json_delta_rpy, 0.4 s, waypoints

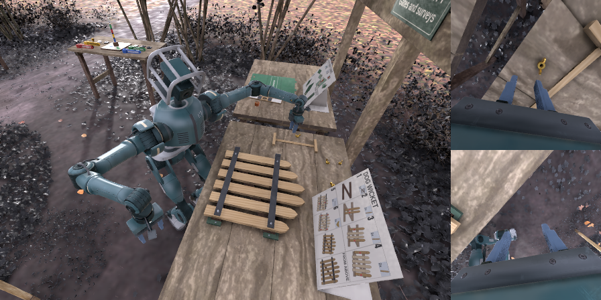R 427 -448 141, 0 0 -100, -1 -100 0, 64. L 407 606 49, 0 0 -100, 83 -56 0, 36. Base. Camera 876 -546 922, -50 54 -68, 72 70 2

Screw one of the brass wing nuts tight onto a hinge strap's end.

{"right": {"position": {"x": -0.1, "y": 0.0, "z": 0.1}}, "left": {"position": {"x": 40.7, "y": 9.4, "z": 0.5}, "rotation": {"roll": 0.4, "pitch": -0.3, "yaw": 0.5}}, "base": {"forward": 0.1, "left": 0.0, "turn_left": 0.0}}
